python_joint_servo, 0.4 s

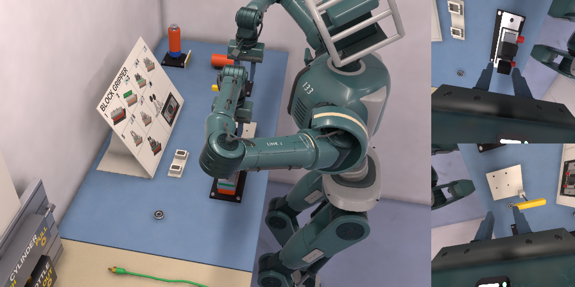R joints 114 49 -91 128 -67 94 -10, 321 -159 241, 0 0 -100, 100 -1 0, 38. L joints 108 37 -91 127 107 -89 -1, 320 100 206, 1 0 -100, -100 1 -1, 38. Torso joints 408. Base. Camera 174 1174 1161, 13 -73 -67, -98 -19 2
right.servo_j([1.988, 0.855, -1.583, 2.238, -1.169, 1.638, -0.167])
right.gripper.move(0.038)
left.servo_j([1.885, 0.645, -1.589, 2.213, 1.867, -1.561, -0.018])
left.gripper.move(0.038)
torso.move(0.408)
base.move(0.000, 0.000, 0.000)

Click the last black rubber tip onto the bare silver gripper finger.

right.servo_j([1.985, 0.858, -1.585, 2.241, -1.173, 1.635, -0.167])
left.servo_j([1.898, 0.832, -1.562, 2.124, 1.883, -1.669, -0.274])
torso.move(0.409)
